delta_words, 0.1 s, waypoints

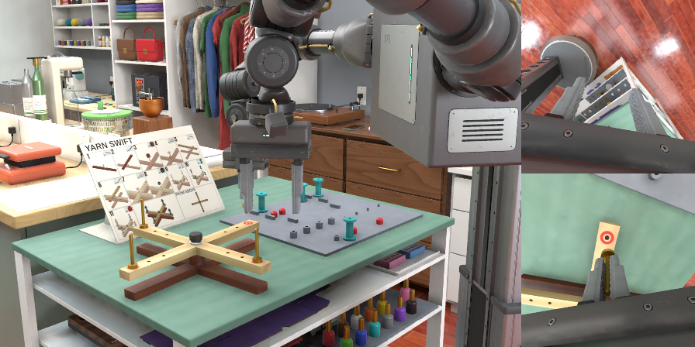R -44 446 1579, 0 100 0, 97 0 -24, 7. L 13 264 885, 0 100 0, -99 0 16, 60. Base. Camera 600, 0 24 97, 100 1 0

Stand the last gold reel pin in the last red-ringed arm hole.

R right 4 down 21 away 10 close 7 L right 0 tipaway 0 B500500500
